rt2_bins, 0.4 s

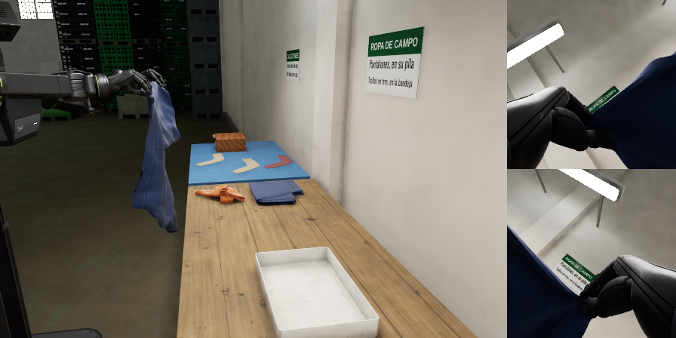R 574 -217 1400, 77 28 -57, 54 19 82, 0, tips 11 33 105, 19 41 105, 4 43 106, -11 38 103, -23 40 92. L 573 209 1399, 77 -28 -58, -54 19 -82, 0, tips 13 -30 105, 18 -42 105, 4 -42 106, -10 -39 102, -23 -40 91. Base. Camera 726 -1361 1470, 14 95 -28, 99 -15 -1

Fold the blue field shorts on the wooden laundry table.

0 126 128 129 128 128 128 255 128 128 128 128 128 128 128 128 128 128 128 128 128 128 128 126 128 129 128 128 128 255 128 128 128 128 128 128 128 128 128 128 128 128 128 128 128 128 128 128
